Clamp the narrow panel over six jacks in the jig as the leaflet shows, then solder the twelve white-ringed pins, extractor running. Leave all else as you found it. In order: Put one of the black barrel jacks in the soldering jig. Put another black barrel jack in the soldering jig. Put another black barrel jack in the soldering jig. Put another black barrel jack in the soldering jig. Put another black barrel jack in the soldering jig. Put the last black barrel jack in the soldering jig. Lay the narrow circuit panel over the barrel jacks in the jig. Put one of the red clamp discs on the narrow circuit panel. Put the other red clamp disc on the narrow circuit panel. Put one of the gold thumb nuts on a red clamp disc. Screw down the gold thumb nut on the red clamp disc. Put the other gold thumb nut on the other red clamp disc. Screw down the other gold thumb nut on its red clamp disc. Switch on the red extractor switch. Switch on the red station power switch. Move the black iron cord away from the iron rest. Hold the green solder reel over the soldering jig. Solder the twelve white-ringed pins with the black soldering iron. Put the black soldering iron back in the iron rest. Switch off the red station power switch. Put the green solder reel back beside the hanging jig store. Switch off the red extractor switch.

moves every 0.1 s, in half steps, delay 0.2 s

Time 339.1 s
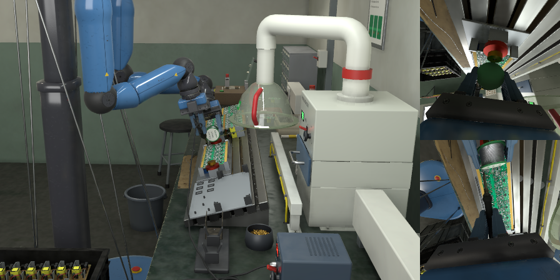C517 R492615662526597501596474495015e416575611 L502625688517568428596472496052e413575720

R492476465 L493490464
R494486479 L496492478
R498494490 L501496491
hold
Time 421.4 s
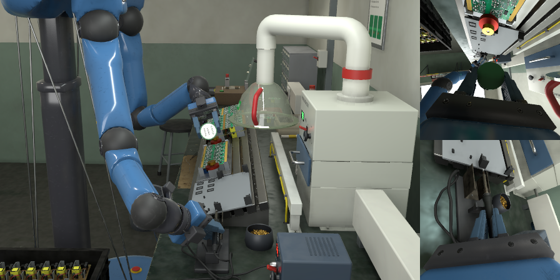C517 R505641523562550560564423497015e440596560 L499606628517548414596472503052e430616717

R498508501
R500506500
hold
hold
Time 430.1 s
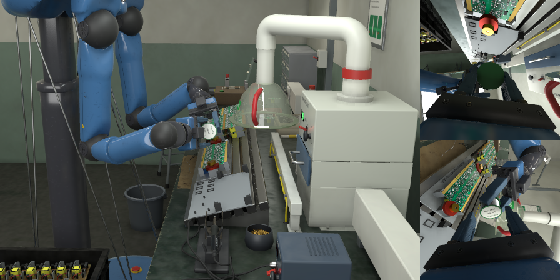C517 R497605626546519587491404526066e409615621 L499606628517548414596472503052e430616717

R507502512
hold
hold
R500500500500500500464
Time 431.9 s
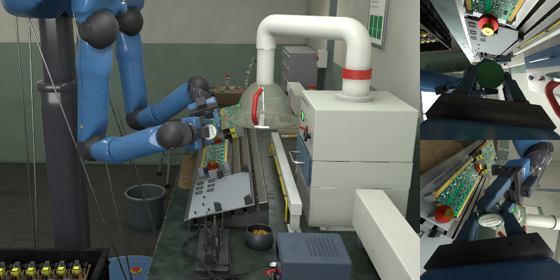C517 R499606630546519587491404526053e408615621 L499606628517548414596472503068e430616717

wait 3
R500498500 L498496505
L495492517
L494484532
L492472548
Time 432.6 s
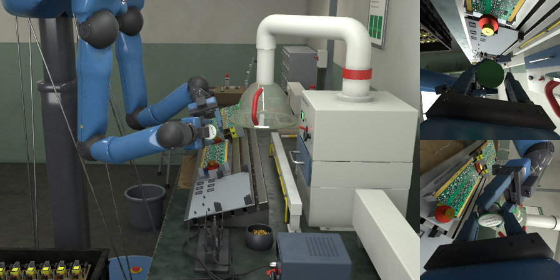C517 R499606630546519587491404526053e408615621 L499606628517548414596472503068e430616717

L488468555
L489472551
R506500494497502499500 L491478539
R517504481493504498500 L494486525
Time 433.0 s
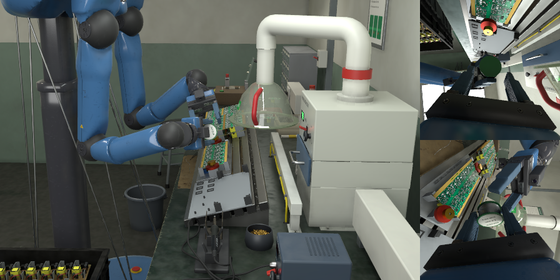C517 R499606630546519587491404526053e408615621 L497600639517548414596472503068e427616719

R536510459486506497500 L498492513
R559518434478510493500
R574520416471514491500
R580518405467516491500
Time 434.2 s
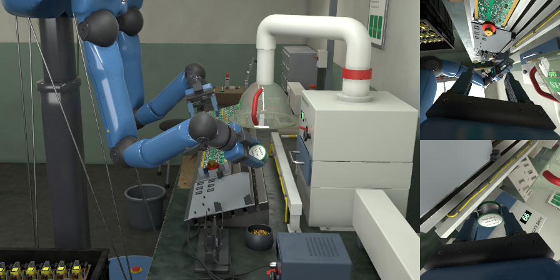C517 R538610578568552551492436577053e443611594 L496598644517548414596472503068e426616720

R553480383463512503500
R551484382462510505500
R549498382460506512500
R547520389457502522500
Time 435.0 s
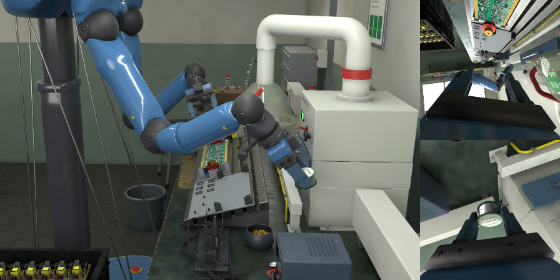C517 R560614531557582508503488599053e470590574 L496598644517548414596472503068e426616720

R522598496491496512500
R522588501
R518572502
R512554504
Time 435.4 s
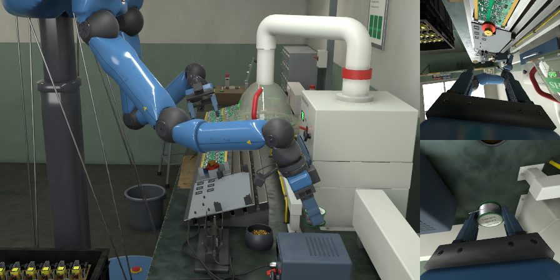C517 R566637528542591501498500600053e476584573 L496598644517548414596472503068e426616720

R510536503
R505526502
R503518501
R503516501
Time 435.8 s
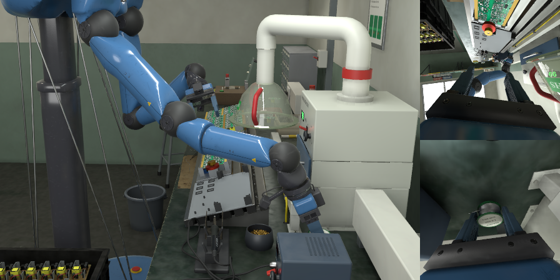C517 R568649528542591500499500600053e479580572 L496598644517548414596472503068e426616720

R503510501
R500504500
hold
L500500500
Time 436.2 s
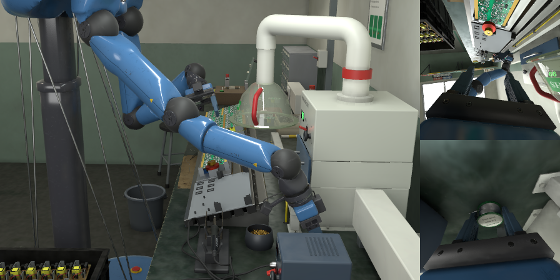C517 R569651528543591500498500600053e480579572 L496598644517548414596472503068e426616720

hold
hold
R500498500
hold
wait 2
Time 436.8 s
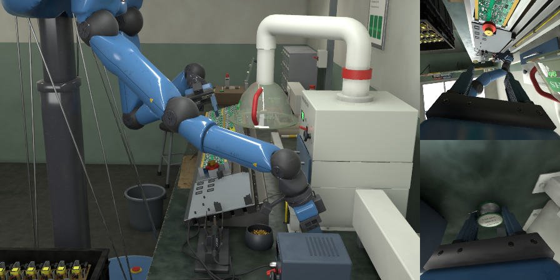C517 R569651528542591500498500600053e480579572 L496598644517548414596472503068e426616720

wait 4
R500498500500500500515
hold
hold
hold
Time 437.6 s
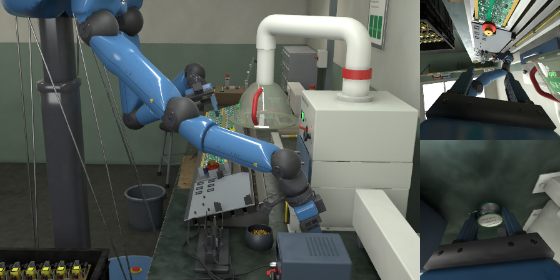C517 R569651528542591501498500600053e480579572 L496598644517548414596472503068e426616720

hold
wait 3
R498498501
R494486500
R487470500
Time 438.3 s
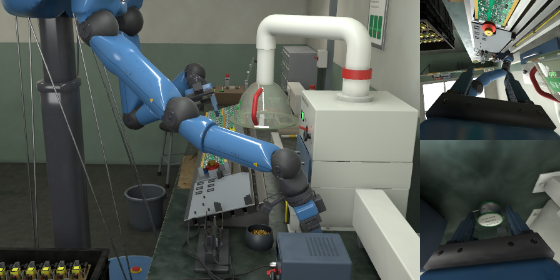C517 R569651528542591500498500600068e480579572 L496598644517548414596472503068e426616720

R477448502501502497500
R469428503500506494500
R464416507500512487500
R461412510500516483500
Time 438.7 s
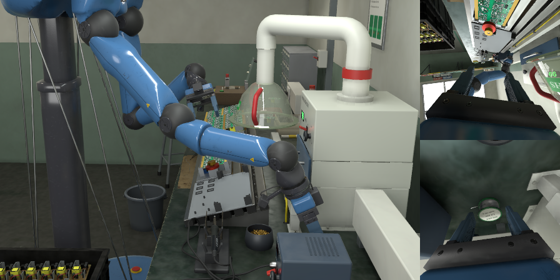C517 R565643528544590500500500600068e473588575 L496598644517548414596472503068e426616720

R454406514500512477500
R448396521499504468500
R446394534497500463500
R452394549498498460500
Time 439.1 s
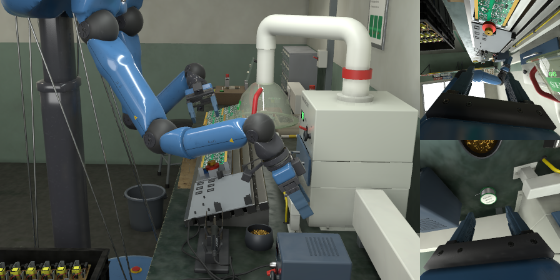C517 R556622531557582495509500600068e461600581 L496598644517548414596472503068e426616720

R466406572498496458500
R485422595498496458500
R502438612496496461500
R513452619498496465500
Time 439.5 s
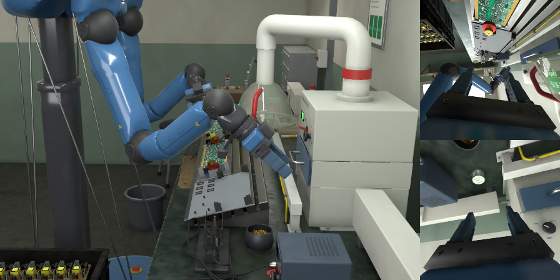C517 R546599547581559494507500600068e447609591 L496598644517548414596472503068e426616720

R518460621499498467500
R518462621498498465500
R516466609497496469500
R512472591499496475500
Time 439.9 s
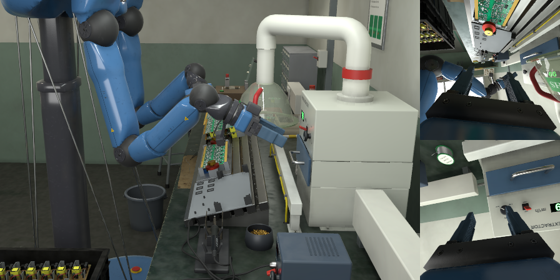C517 R549590569592539494506500600068e436614605 L496598644517548414596472503068e426616720

R509478567500498481500
R505486543500498487500
R502494523499498492500
R501498508
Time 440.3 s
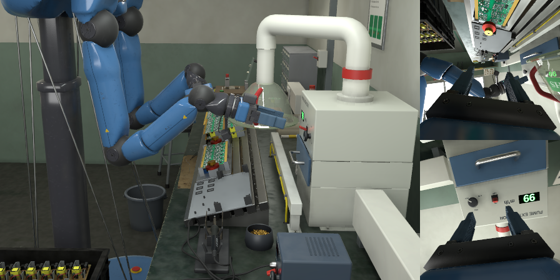C517 R551585587597523495505500600068e430616610 L496598644517548414596472503068e426616720

hold
hold
hold
hold
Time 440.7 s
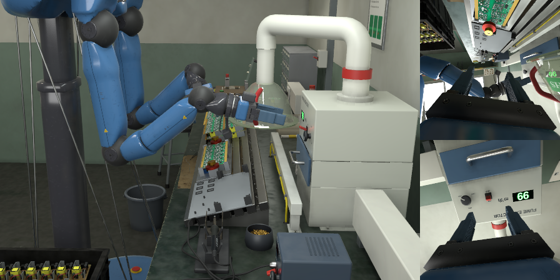C517 R551584589598520496504500600068e429616610 L496598644517548414596472503068e426616720

hold
R500500500500500500460
R500500500500500500460
R500500500500500500460
R500500500500500500460
R500498500500500500460
R500498500500500500471
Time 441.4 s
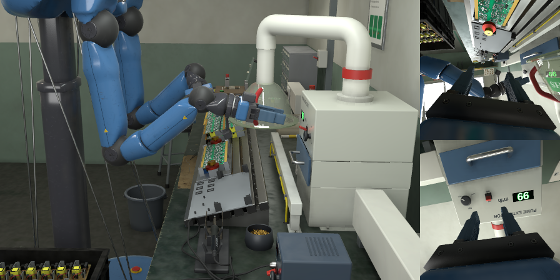C517 R551584589598520496504500600035e430616610 L496598644517548414596472503068e426616720

hold
hold
R502500499
R513500500
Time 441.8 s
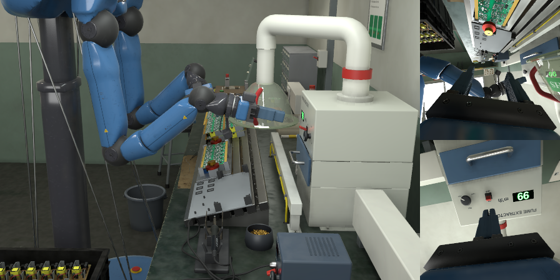C517 R551584589598520496504500600002e430616610 L496598644517548414596472503068e426616720

R527500499
R540500498500502500500
R548500497
R545500496
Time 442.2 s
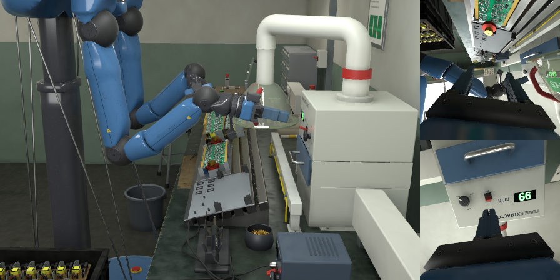C517 R557584589598520496504500600002e434615609 L496598644517548414596472503068e426616720

R537504497501500502500
R523514500
R509520501
R502522499
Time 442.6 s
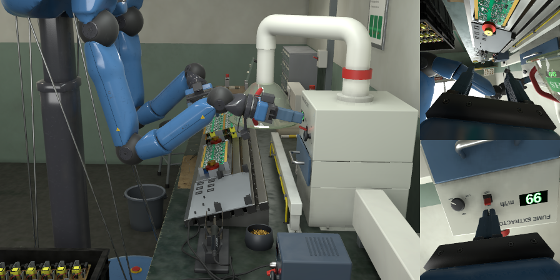C517 R565586588598521495505500600002e441614608 L496598644517548414596472503068e426616720

R497520499
R489512500
R475498501
R448486502
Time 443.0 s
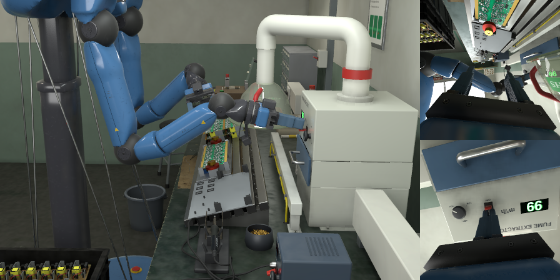C517 R564590588598521495505500600002e438614609 L496598644517548414596472503068e426616720

R425484498
R410488488
R410494480
R423500477
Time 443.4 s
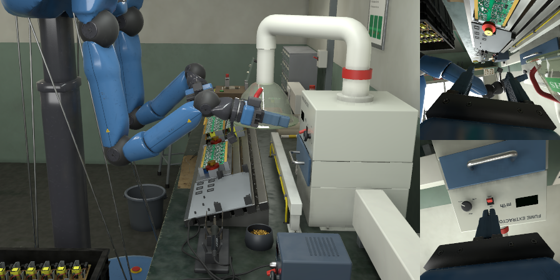C517 R550587587598521495505500600002e427616611 L496598644517548414596472503068e426616720

R441502479
R462502484
R480502490
R490500495
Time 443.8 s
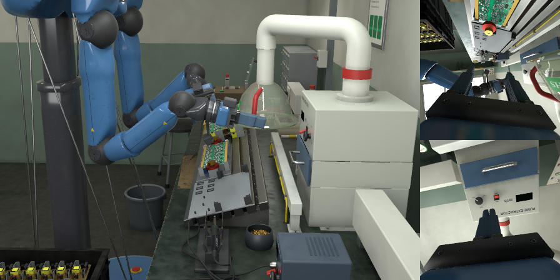C517 R536587583598521496505500600002e417616615 L496598644517548414596472503068e426616720

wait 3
R500500500
hold
hold
R500500500500500500540
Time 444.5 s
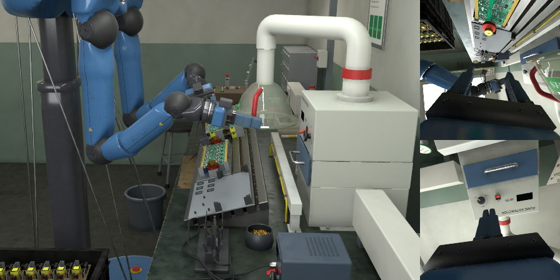C517 R535587582598521495505500600002e416616615 L496598644517548414596472503068e426616720

R500500500500500500540
R500500500500500500540
R500500500500500500540
R500498500500500500540
R500498500500500500540
R500500500500500500540
R500500500500500500528
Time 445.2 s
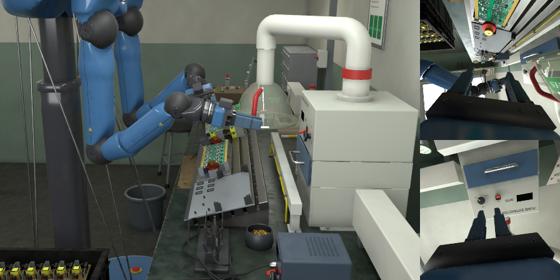C517 R535587582598521495505500600036e416616615 L496598644517548414596472503068e426616720

hold
hold
hold
hold
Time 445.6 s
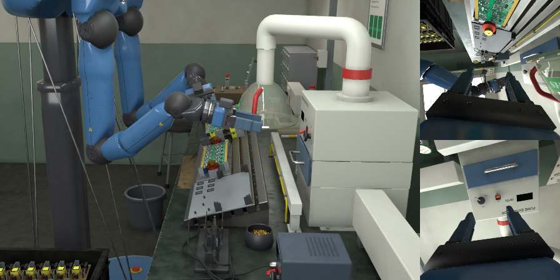C517 R535587582598521495505500600070e416616615 L496598644517548414596472503068e426616720

hold
hold
hold
hold
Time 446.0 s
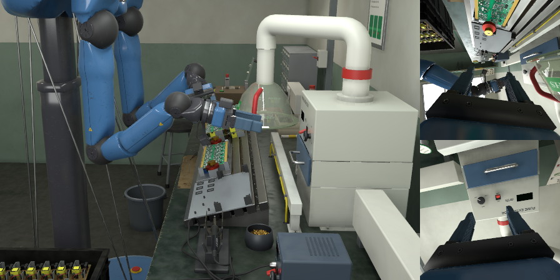C517 R535587582598521495505500600070e416616615 L496598644517548414596472503068e426616720

hold
hold
hold
hold
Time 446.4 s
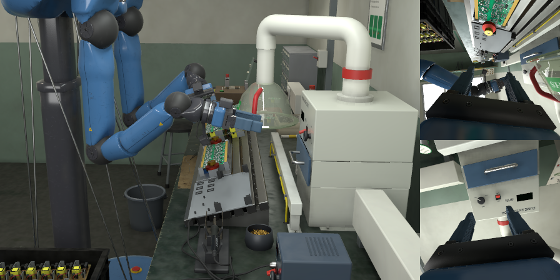C517 R535587582598521495505500600070e416616615 L496598644517548414596472503068e426616720

done
